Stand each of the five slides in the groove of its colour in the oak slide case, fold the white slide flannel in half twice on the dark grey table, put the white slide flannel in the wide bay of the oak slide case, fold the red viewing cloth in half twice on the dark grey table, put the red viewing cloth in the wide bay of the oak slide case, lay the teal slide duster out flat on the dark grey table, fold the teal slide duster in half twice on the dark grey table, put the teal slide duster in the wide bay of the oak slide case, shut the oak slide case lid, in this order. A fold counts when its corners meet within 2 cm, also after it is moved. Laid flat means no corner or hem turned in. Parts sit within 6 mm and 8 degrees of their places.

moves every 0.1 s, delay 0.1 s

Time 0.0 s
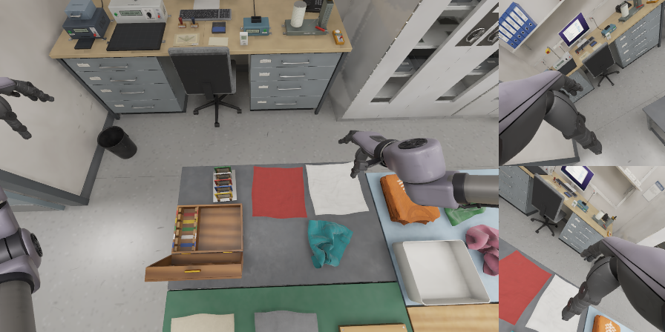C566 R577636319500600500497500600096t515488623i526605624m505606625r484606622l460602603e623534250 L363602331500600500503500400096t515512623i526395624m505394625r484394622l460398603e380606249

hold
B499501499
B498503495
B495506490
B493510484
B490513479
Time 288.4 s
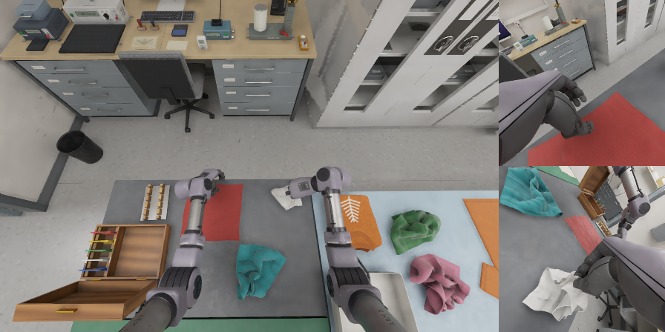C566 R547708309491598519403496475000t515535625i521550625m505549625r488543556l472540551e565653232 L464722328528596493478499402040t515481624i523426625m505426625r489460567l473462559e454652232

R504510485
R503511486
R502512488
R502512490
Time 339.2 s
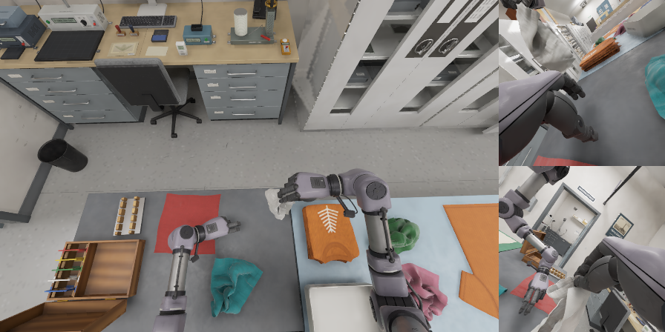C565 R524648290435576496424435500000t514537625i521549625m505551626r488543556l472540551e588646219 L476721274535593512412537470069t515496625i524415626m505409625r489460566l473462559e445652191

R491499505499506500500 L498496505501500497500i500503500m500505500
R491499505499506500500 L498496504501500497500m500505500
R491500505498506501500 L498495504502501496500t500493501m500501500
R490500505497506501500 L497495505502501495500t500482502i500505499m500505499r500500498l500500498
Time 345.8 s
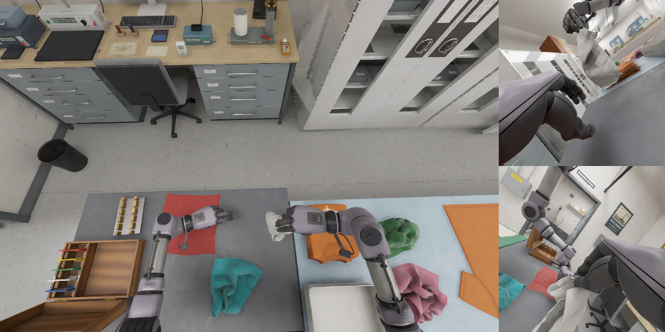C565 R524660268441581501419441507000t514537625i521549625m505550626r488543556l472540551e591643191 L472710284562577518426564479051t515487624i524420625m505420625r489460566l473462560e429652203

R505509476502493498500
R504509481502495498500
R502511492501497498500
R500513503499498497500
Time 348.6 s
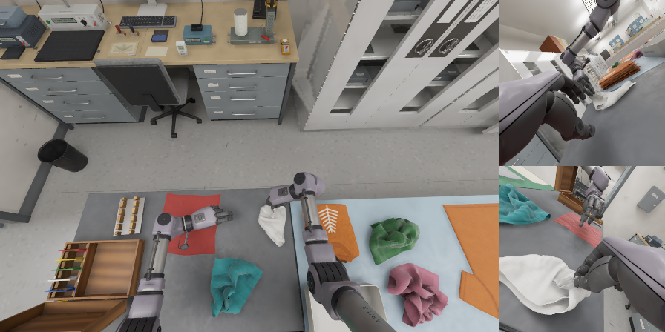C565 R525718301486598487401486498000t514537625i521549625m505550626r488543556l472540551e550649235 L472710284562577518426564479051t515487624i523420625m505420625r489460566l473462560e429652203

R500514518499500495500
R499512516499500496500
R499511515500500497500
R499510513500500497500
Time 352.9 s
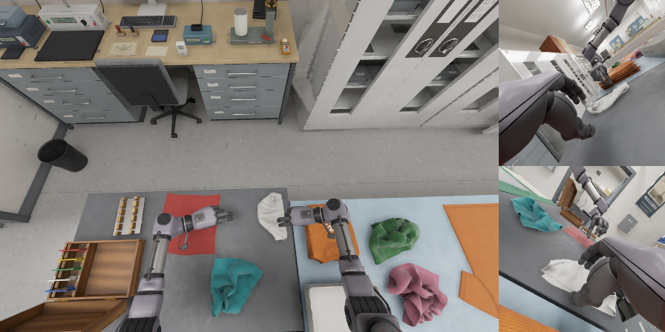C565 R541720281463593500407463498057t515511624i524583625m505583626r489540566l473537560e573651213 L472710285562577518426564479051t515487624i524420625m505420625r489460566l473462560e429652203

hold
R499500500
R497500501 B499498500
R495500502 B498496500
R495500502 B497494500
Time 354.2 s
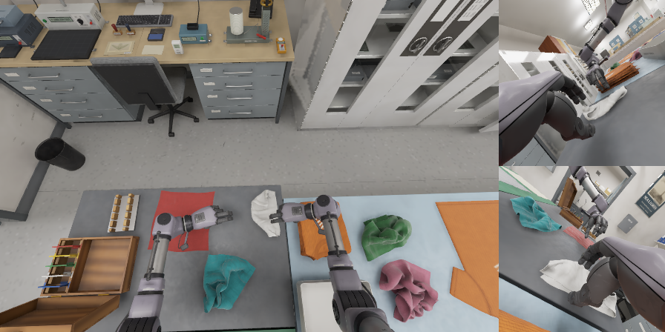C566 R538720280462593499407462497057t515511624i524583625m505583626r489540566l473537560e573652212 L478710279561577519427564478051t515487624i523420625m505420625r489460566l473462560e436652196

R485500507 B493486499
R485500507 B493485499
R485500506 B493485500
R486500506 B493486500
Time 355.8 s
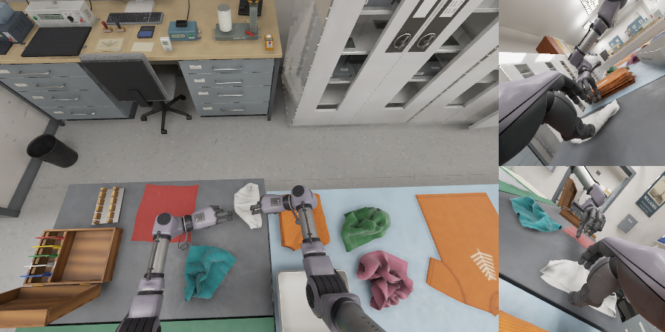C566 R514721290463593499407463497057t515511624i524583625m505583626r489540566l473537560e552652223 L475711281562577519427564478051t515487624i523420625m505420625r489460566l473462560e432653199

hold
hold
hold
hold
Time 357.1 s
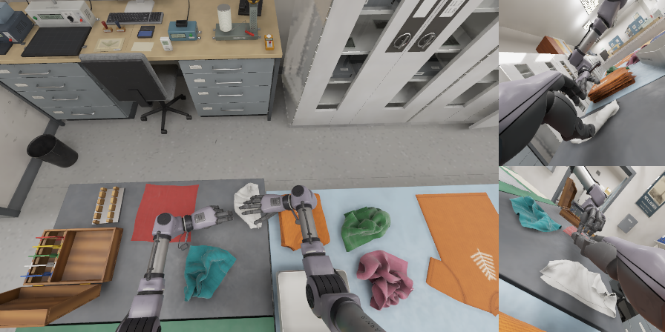C566 R513721291463593499407463497033t564597578i530639601m505651605r481635607l459609598e552652223 L474711281561577519426564478051t515487624i524420625m505420625r489460566l473462560e432653199

Rt497487510i496465525m500462521r502483512l501497502
Rt489473513i493433529m500413510r507431519l508465514
Rt476462508i492423516m500406472r508404485l515430497
Rt467459496i495442501m500439454r506425451l514430466
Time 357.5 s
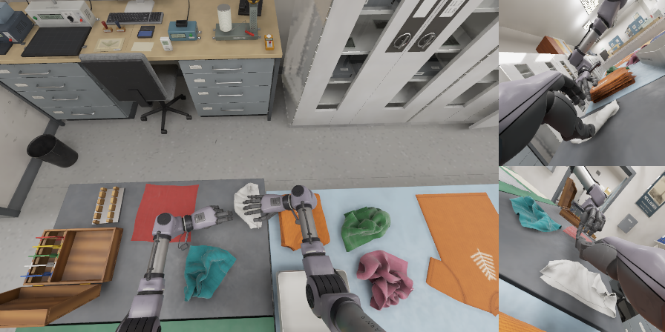C566 R513721291463593499407463497002t556588585i526606624m505605625r483615617l459607600e552652223 L474711281561577519427564478051t515487624i524420625m505420625r489460566l473462560e432653199

Rt474469492i497470495m500480466r502469456l507461459
Rt487483494i499489497
Rt494496495i500495499m500499493r500499494
Rt498498498r500500495l500500495
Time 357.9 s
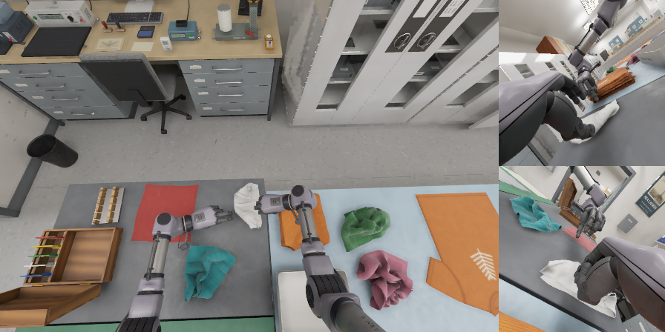C566 R513721291463593499407463497000t525547583i521550625m505544580r489540572l473538567e552652223 L474711281562577519427564478051t515487624i524420625m505420625r489460566l473462560e432653199

Ri500499500 Lt513494501i501491500m500496501r500500501
Lt538475495i503472496m500482502r500502513l500501504
Lt551452480i505451483m500460498r499479545l499494525
Lt538436463i505455477m500445485r495428548l493460543
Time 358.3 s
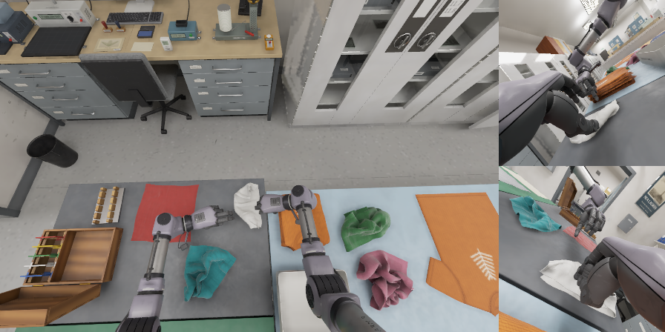C566 R514721291463593499407463497000t521544580i520547624m505544574r489540566l473537560e552652223 L474711281561577519427564478053t533479625i525408625m505413626r489461570l473463561e432653199

Lt502435456i503472482m500454480r491398513l485424525
Lt486458471m500474484r493421484l484425496
Lt488483489i501493493m500490492
Lt495497501i500500499m500504503r499493493
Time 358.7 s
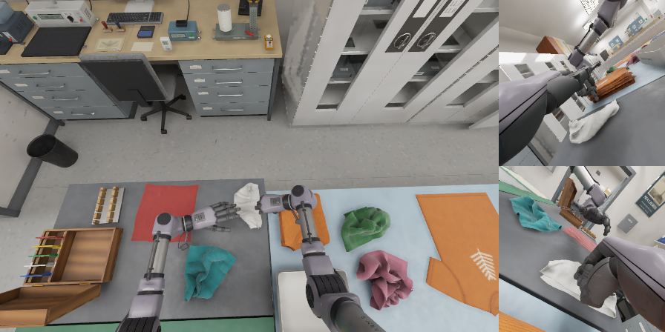C566 R514721291463593499407463497000t521544580i520547625m505544574r489540566l473537560e552652223 L474711281562577519427564478030t564403578i530361603m505354609r481365606l459392598e432653199

Lt495506509i499509508m500547520r502521515l501504503
Lt487513514i498520516m500595500r507575517l508536518
Lt478517514i497523516m500594458r509600479l516575502
Lt477514508m500553442r505574443l515573466
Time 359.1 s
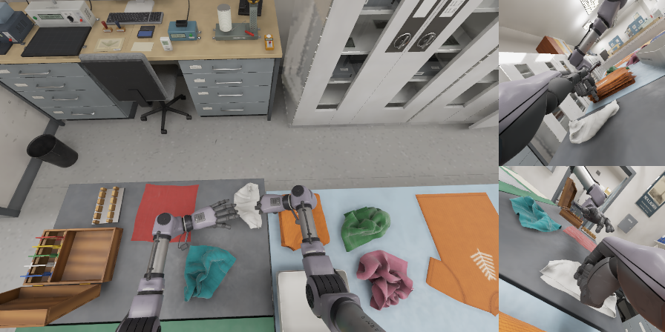C566 R513721291463593499407463497000t521544580i520547625m505544574r489540566l473537560e552652223 L474711281561577519426564478004t557408587i529370609m505407626r483390618l459392597e432653199

Lt485511503i499508504m500513462l508542454
Lt493510500i500502501m500501488
Lt498509499i500502501m500500494r500500494
Lt498509495i500504502m500499495r500499496l500500495
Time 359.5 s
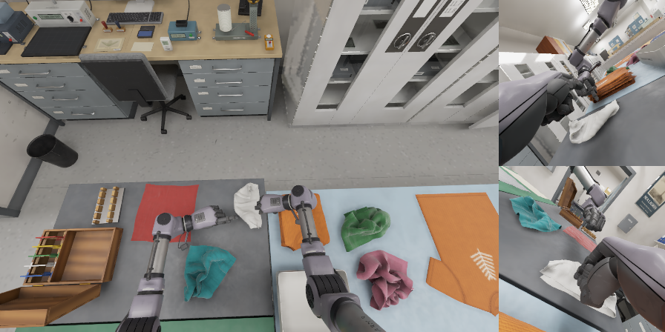C566 R513721291463593499407463497000t521544580i520547625m505544574r489540566l473537560e552652223 L474711281562577519427564478000t534411600i527386619m505461569r489464562l473464560e432653199

R501501498500500498500 L505503499499500502500l500499496
R502502495500501496500 L510506498499500504500t499504499l500499497
R502503492500501495500 L514508498499500505500
R502504491500501495500 L515510498498500506500
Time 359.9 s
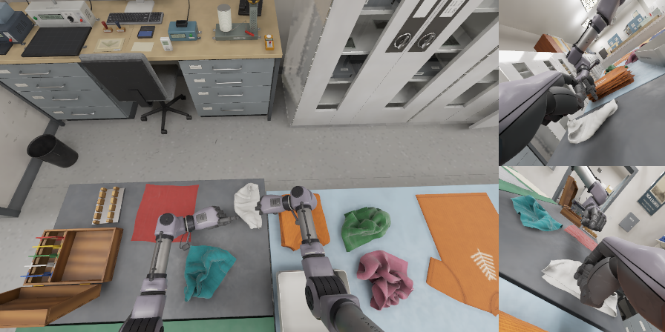C566 R514721290465594499406465498000t521544580i520547625m505544574r489540566l473537560e551652221 L476712280559578518425562478000t533420595i527389621m505460564r489463559l473464555e434653198

R501505492500501494500 L517512498498501507500t500501500
R502506493500501493500 L518513497498501508500
R501507493500501493500 L517514497497500509500
R500508493500501493500 L516515497497500509500
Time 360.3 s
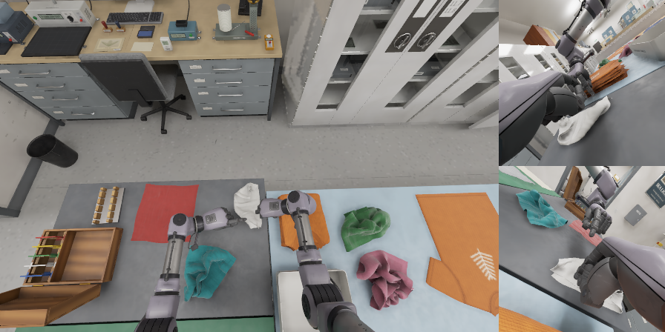C566 R515724286473596500404473499000t521544580i520547625m505544574r489540566l473537560e548653217 L483717279551584515419554477000t532422594i526390621m505460564r489463559l473464555e443654198

R500508495500501494500 L515516498498501508500
R500508496500500496500 L514516498498501508500
R500508497500500497500 L512516498498500508500
R501507497 L511516498498500507500
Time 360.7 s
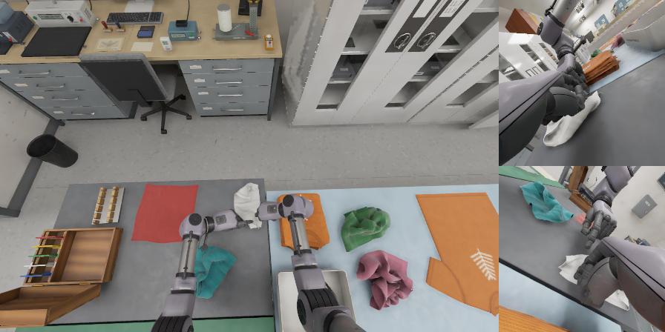C566 R515727284481598500402481500000t521544580i520547625m505544574r489540566l473537560e545652214 L489725278541591512413542476000t532422594i526390621m505460564r489463559l473464555e453653199

R500506498 L509514498
R500504500 L507512499499500502500
R500503501 L503512499
R500503500 L501511500
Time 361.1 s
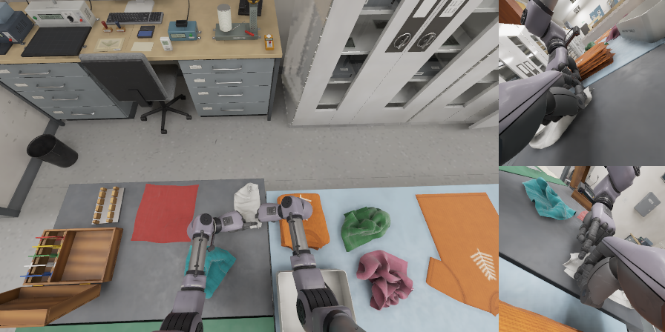C566 R516730283483599500401483500000t521544580i520547625m505544574r489540566l473537560e545652215 L493731277535593509410536475000t532422594i526390621m505460564r489463559l473464555e458653202

R500504500 L501511500
R500504500 L501510500
L500508500
L500506500
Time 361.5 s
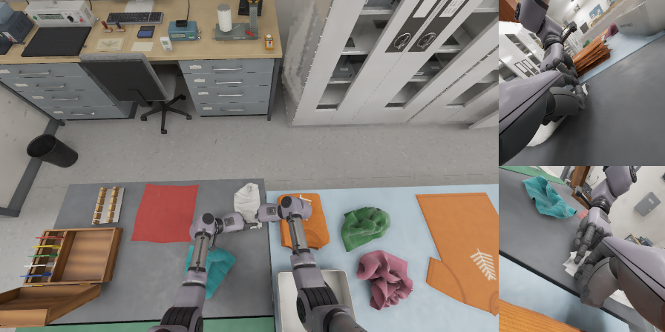C566 R516731283483599500401483500000t521544580i520547625m505544574r489540566l473537560e545652215 L494736277534593509410536475000t532422594i526390621m505460564r489463559l473464555e458653204

L500505500
L500504500
hold
hold
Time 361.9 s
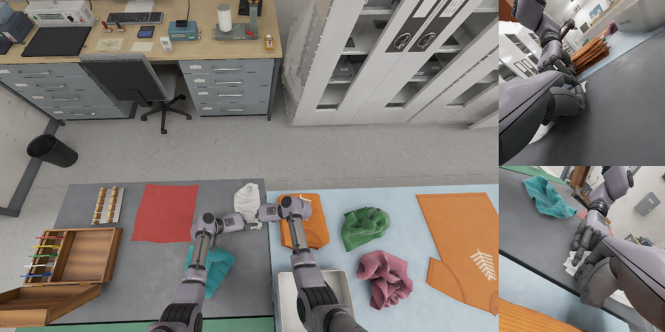C566 R516731283483599500401483500000t521544580i520547625m505544574r489540566l473537560e545652215 L494738277535593509410536475000t532422594i527389621m505460564r489463559l473464555e457653206

Li500502501
L500501500
Li500503501
R500501500
R500502500
Li500504502
hold
L497500500
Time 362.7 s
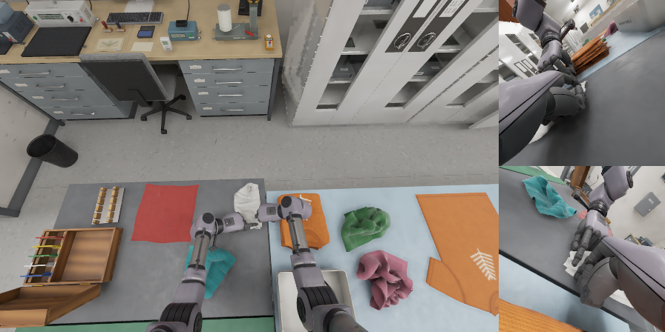C566 R516731283483599500401483500000t521544580i520547624m505544574r489540566l473537560e545652216 L494738277535593509410536475000t532422594i527388621m505460564r489463559l473464555e457653206

L494500500
L490500500500500501500i500504502
L487499500500500502500
Ri500501500 L485498500499500504500i500505501
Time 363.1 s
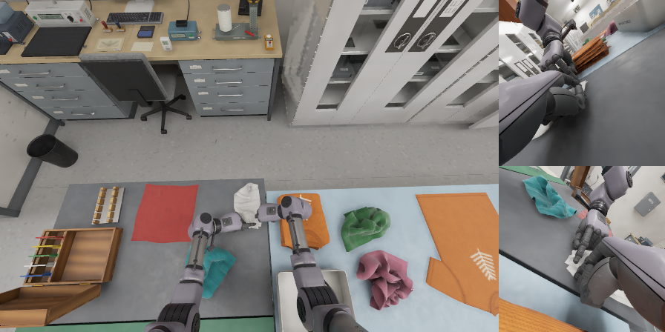C566 R516731283483599500401483500000t521544580i520547624m505544574r489540566l473537560e545652216 L491738277534593509410536475000t532422594i527389621m505460564r489463559l473464555e455653206

L483498499499500505500
L483498499499500505500
R500502499i500498500 L482498500499500505500
Ri500497499 L482498501498500505500
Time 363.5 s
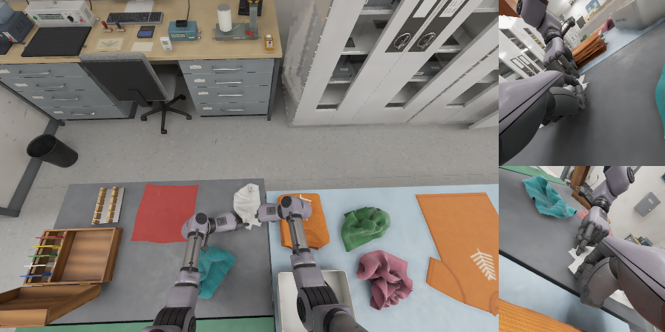C566 R515731283483599500401483500000t521544580i520547624m505544574r489540566l473537560e545652216 L483736277528596508408529474000t532422594i526392622m505460564r489463559l473464555e453653204

Ri500499500 L481498500498500504500i500501501
L481498500499500505500
L482498500499500505500
Ri500501500 L483498500499500505500
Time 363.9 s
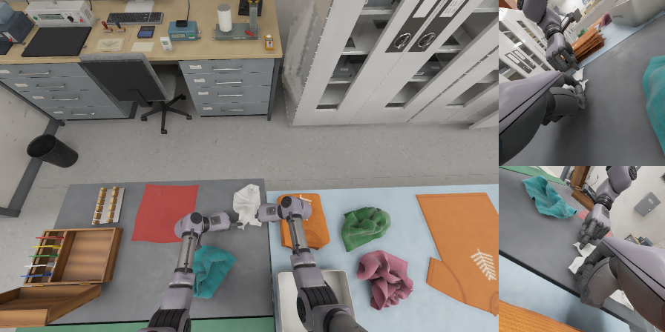C566 R515731283483599500401483500000t521544580i520546624m505544574r489540566l473537560e545652216 L476736277523597506406523474000t532422594i526391622m505460564r489463559l473464555e450654203

L482498500499500505500i500501500
Ri500501500 L484499499499500504500
L486499500499500503500
Ri500501500 L491500500
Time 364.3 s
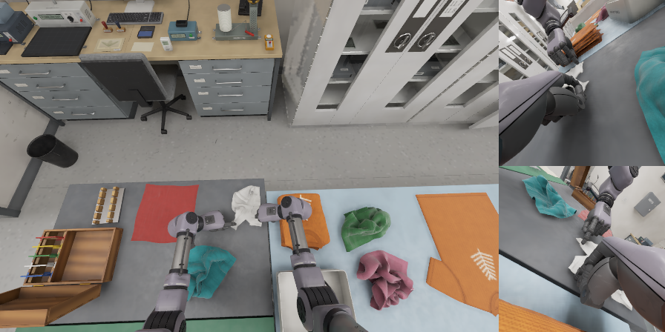C566 R515732283483599500401483500000t521544580i520545624m505544574r489540566l473537560e545652216 L467735277516599505405517474000t532422594i526390621m505460564r489463559l473464555e447654202

L497500500i500501500
hold
hold
L493501500
L486501500i500500501
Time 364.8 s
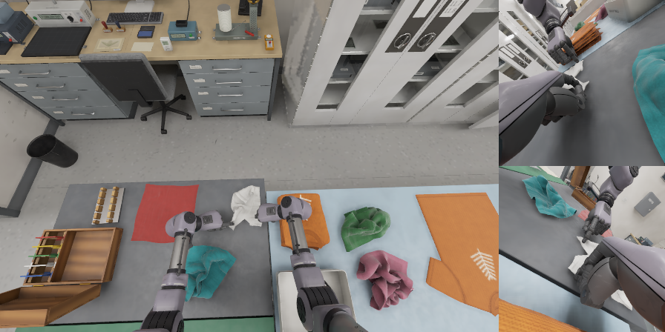C566 R515732283483599500401483500000t521543580i520545624m505544574r489540566l473537560e545652216 L466735277515599504405516474000t532422594i526391621m505460564r489463559l473464555e446654202

L482500500i500500501
L482500499
Ri500505502 L482500499
Ri500503501 L482500499
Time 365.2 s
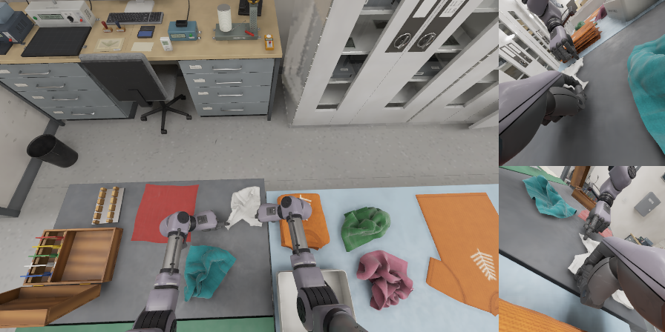C566 R516732283483599500401483500000t521543580i520544623m505544574r489540566l473537560e545652216 L459735277515599504405516473000t532422594i527389622m505460564r489463559l473464555e440654202

Ri500504501 L482500499i500502500
Ri500504501 L481500499
L481501500
Ri500504502 L483500500
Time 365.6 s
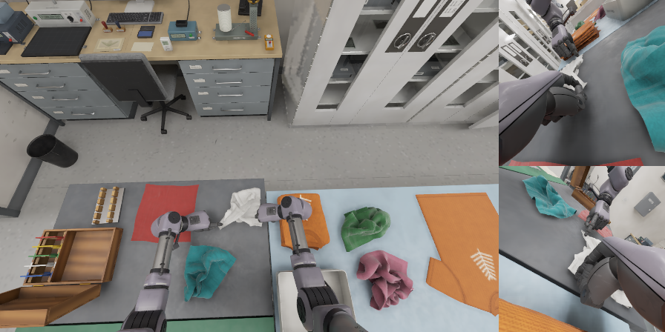C566 R516732283483599500401483500000t521544580i520546624m505544574r489540566l473537560e545652215 L451735277515599504405516474000t532422594i526390621m505460564r489463559l473464555e434653202

L490500500
Ri500503501
Li500499500
hold
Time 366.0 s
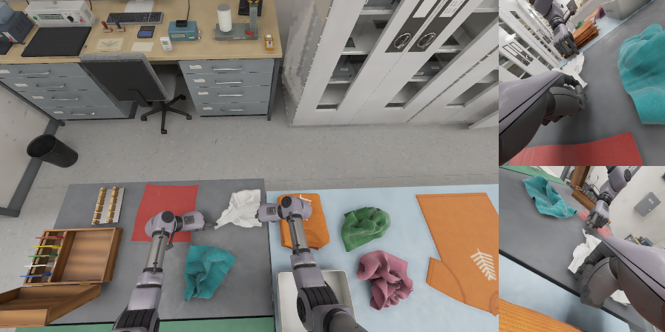C566 R516731283483599500401483500000t521544580i520548625m505544574r489540566l473537560e545652216 L447735277515599504405516474000t532422594i526390621m505460564r489463559l473464555e430652203

Ri500500499 L500499499
R500499499500501500500 L500494499499499500500
R500495499500503500500i500499499 L499488500499497500500
R500492500499504500500i500501501 L500485501499496500500
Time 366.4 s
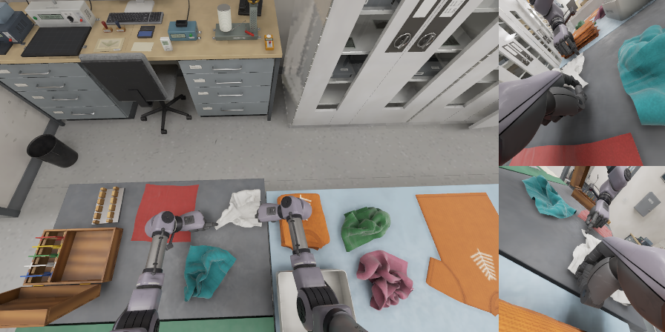C566 R516731283483599500401483501000t521544580i520548624m505544574r489540566l473537560e545652215 L447734277515599504405516473000t532422594i526389621m505460564r489463559l473464555e430652202

R500490501499504500500i500503502 L503486502499496500500
R500490502499505499500i500501501 L510486506499496500500
R501490502499505499500i500498500 L517487508498495500500
R502490504499505499500i500496499 L521488510498494500500
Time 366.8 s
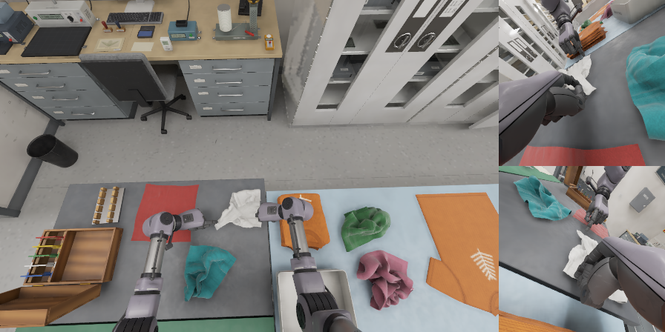C566 R516727284483599500402483508000t521544580i521550625m505544574r489540566l473537560e544653212 L448727278515599503407515467000t532422594i526389621m505460564r489463559l473464555e431652199

R503490506499505500500i500498499 L524489512499495500500
R503490508499506500500 L524490512499495500500
R504491509499505499500 L523491511498494500500
R504492508499505499500 L521491509498494500500
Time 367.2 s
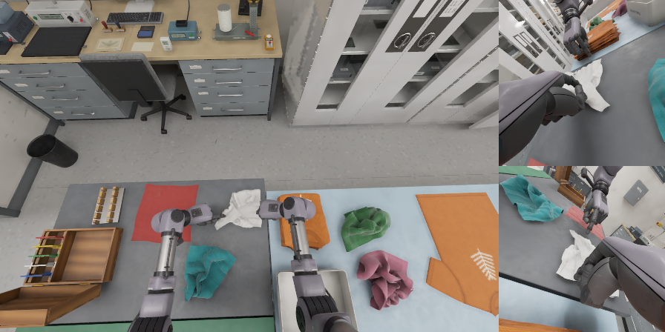C566 R517723286484599499402484516000t521544580i520545624m505544574r489540566l473537560e544653210 L458722283514599502410514459000t532422594i526389621m505460564r489463559l473464555e440654199

R504492508499505500500 L520492509499495500500
R504493507499505500500i500502501 L519494508499496500500
R503493507499504500500 L519494507499496500500
R502494506500504499500 L517495506499496501500
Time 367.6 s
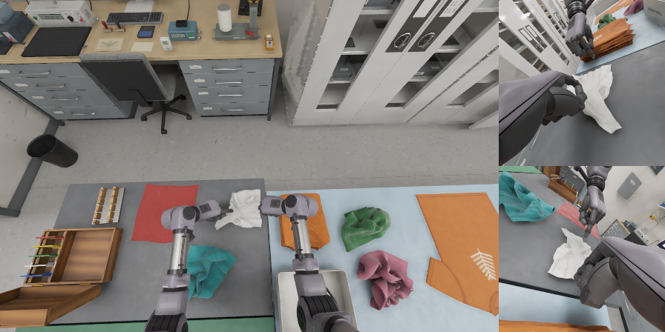C566 R518720289485599499404485523000t521544580i520545624m505544574r489540566l473537560e545653211 L467719287514599501413513452000t532422594i526389621m505460564r489463559l473464555e449654201

R502496505500503499500 L514497505499497501500
R501498503 L508498503
L502499501500499500500
hold
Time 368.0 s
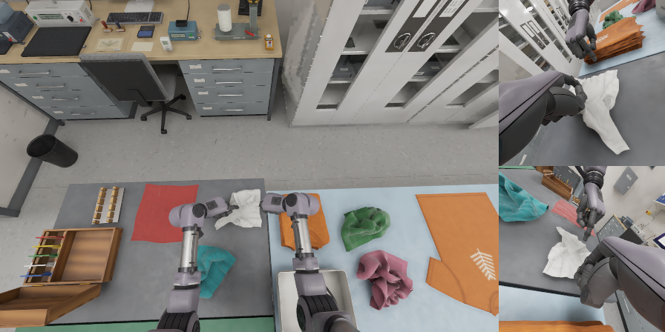C566 R519718291486599499405486527000t521544580i520547624m505544574r489540566l473537560e545653211 L473717289514599500415512448000t532422594i526389621m505460564r489463559l473464555e456653202

R500500499
Ri500501500
Rt499501508i501509503m500500504
Rt498492529i502524505m500505522
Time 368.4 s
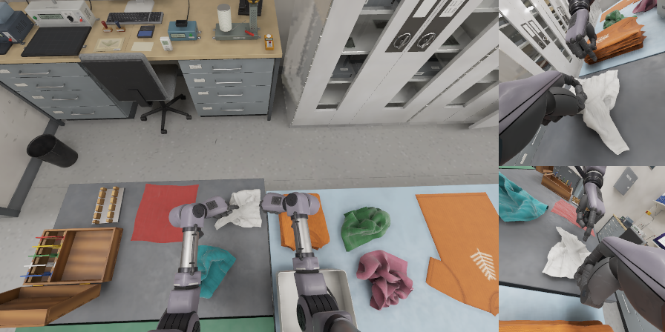C566 R519718291485599499405486527000t521544580i520546624m505544574r489540566l473537560e545653211 L473717289514599500416512448000t532422594i526389621m505460564r489463559l473464555e456653202

Rt495468542i504544503m500528543
Rt495449532i505549497m500551542
Rt497456513m500553524
Rt499474500i502520495
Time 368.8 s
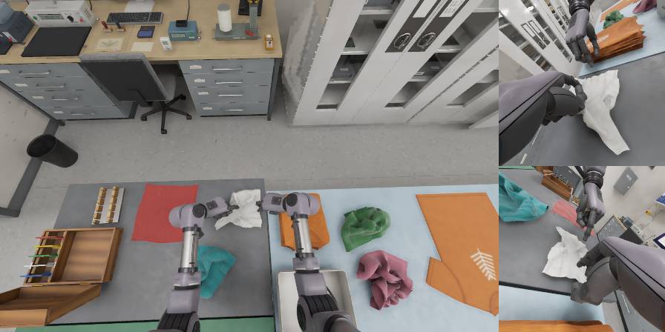C566 R519718291485599499405486527048t517515623i524586629m505570619r489540566l473537560e545653211 L473717289514599500416512448000t532422594i526389621m505460564r489463559l473464555e456653202

Rt499489498m500516500
Rm500506500
hold
hold
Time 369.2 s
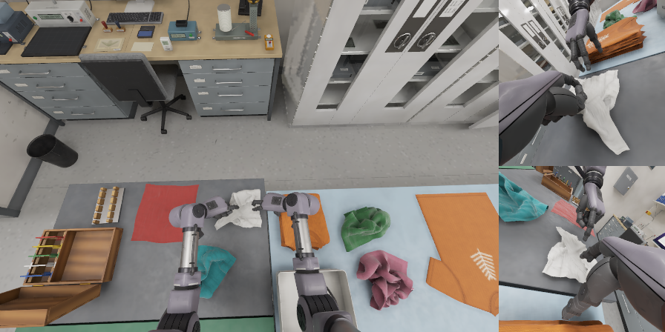C566 R519718291485599499405486527096t515488623i525601626m505606625r489540566l473537560e545653211 L473717289514599500416512448000t532422594i526389621m505460564r489463559l473464555e456653202

hold
Lt500503504i500501500m500501502
Lt499521520i500502502m500504515r500499501
Lt493546530i500504502m500484546r500499503l500500501
Lt488569525i500504502m500455556r500498506l500500503
Lt485564510m500435540r500498506l500499504
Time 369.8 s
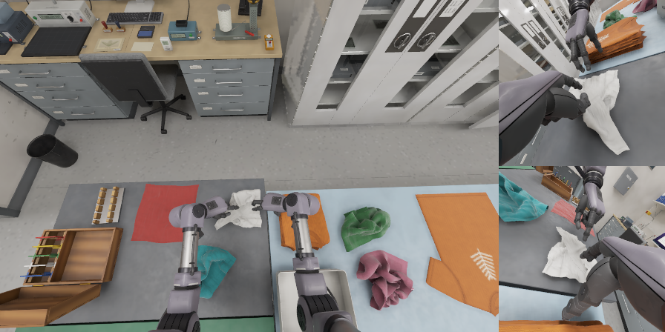C566 R519718291485599499405486527096t515488623i525601626m505606625r489540566l473537560e545653211 L473717289514599500416512448001t531443615i526391623m505462586r489462560l473464555e456653202

Lt489545498i500501501m500450514l500499504
Lt494523496m500474501r500499502l500499502
hold
hold
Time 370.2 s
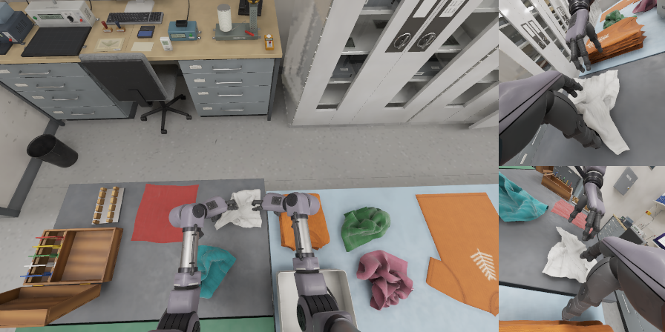C566 R519718291485599499405486527096t515488623i526601626m505606625r489540566l473537560e545653211 L473717289514599500416512448096t516509624i526394624m505397626r489460566l473463559e456653202

hold
hold
B499501500
B494509500
B486521499
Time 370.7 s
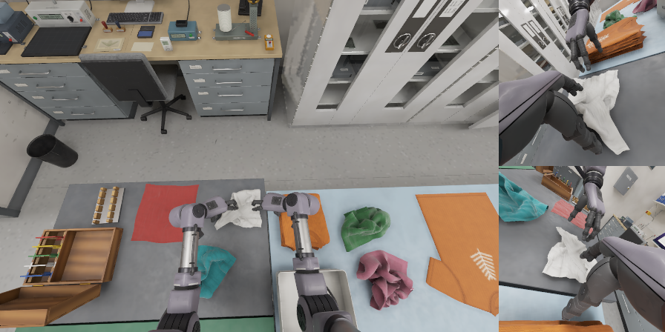C566 R519718291486599499405486527096t515488623i525601626m505606625r489540566l473537560e545653211 L473717289514599501416512448096t515512623i526394624m505394626r489460566l473462559e456653202

B480529499
B480528499
B487518499
hold
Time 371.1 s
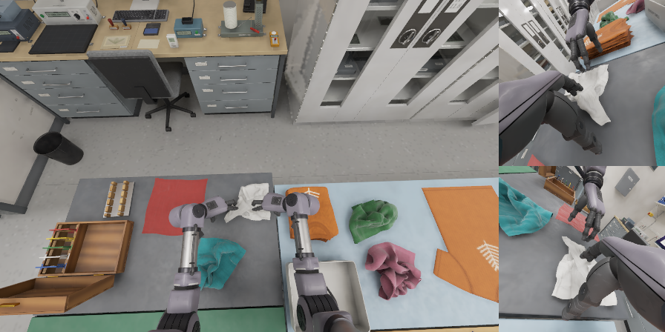C566 R518718291485599499405486528096t515488623i526601626m505606625r489540566l473537560e545652213 L471717289513599500415512448096t515512623i526394624m505394626r489460566l473462559e456653203

hold
L502500502
hold
hold
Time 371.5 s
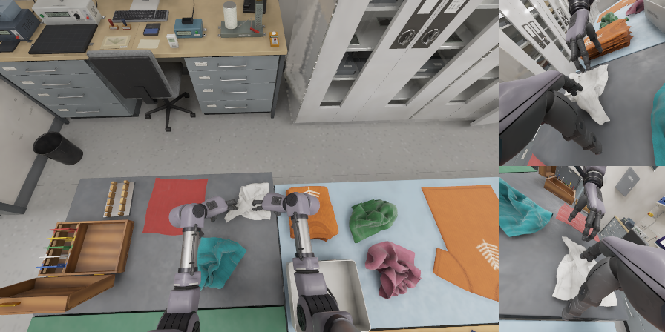C565 R518715294486599499404486526096t515488623i526601626m505606625r489540566l473537560e544650214 L471714290514599501416512447096t515512623i526394624m505394626r489460566l473462559e456650203

hold
hold
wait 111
R500501500e501497501 L500501500e499497501
Re501492502 Le499492502
